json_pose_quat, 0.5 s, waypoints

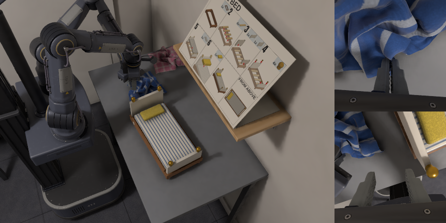R 387 -106 957, -6 1 -100, -28 -96 1, 44. L 410 45 781, 1 0 -100, -91 -41 -1, 2. Base. Camera 138 -1022 2019, 25 54 -81, 91 -40 1
{"right": {"position": [0.387, -0.106, 0.957], "rotation": [0.001, 0.990, -0.140, -0.031], "gripper": 0.044}, "left": {"position": [0.410, 0.045, 0.781], "rotation": [0.002, -0.840, 0.542, -0.002], "gripper": 0.002}, "base": [0.000, 0.000, 0.000]}

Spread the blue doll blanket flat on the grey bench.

{"right": {"position": [0.391, -0.085, 0.927], "rotation": [0.002, 0.950, -0.312, -0.014], "gripper": 0.041}, "left": {"position": [0.409, 0.052, 0.790], "rotation": [0.001, -0.831, 0.556, -0.002], "gripper": 0.005}}
